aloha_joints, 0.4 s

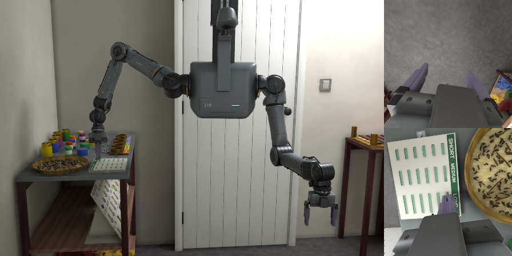R joints 32 130 -118 110 8 24 63, 23 -638 888, 33 8 -94, 23 -97 0, 2. L joints 15 5 14 84 7 -99 -22, 502 383 762, 0 0 -100, 0 -100 0, 94. Torso joints 418. Base. Camera 2040 -65 1439, -98 -4 -19, -4 100 1
[0.258, 0.087, 0.240, 1.462, 0.129, -1.735, -0.382, 1.00, 0.561, 2.271, -2.051, 1.917, 0.140, 0.419, 1.094, 0.02, 0.418, 0.000, 0.000, 0.000]

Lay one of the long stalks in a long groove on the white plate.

[0.258, 0.087, 0.239, 1.461, 0.129, -1.734, -0.381, 1.00, 0.580, 2.269, -2.086, 1.928, 0.153, 0.392, 1.106, 0.00, 0.418, 0.000, 0.000, 0.000]
